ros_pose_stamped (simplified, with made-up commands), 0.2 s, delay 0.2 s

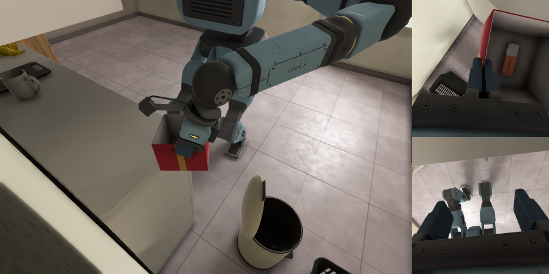R 574 -195 1097, 0 0 -100, 0 -100 0, 94. L 749 278 906, 24 -27 -93, -90 -43 -10, 2. Camera 979 465 1257, -60 -34 -73, -50 87 1
right_pose: {position: {x: 0.5739, y: -0.1947, z: 1.0974}, orientation: {x: -1.000, y: 0.000, z: 0.000, w: 0.000}}
right_gripper: {position: 0.0940}
left_pose: {position: {x: 0.7495, y: 0.2781, z: 0.9064}, orientation: {x: 0.828, y: -0.530, z: 0.178, w: 0.052}}
left_gripper: {position: 0.0023}

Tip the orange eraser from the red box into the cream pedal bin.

right_pose: {position: {x: 0.5738, y: -0.1949, z: 1.0979}, orientation: {x: -1.000, y: 0.000, z: 0.000, w: 0.000}}
left_pose: {position: {x: 0.7333, y: 0.3752, z: 0.8996}, orientation: {x: 0.771, y: -0.615, z: 0.166, w: 0.022}}
left_gripper: {position: 0.0002}
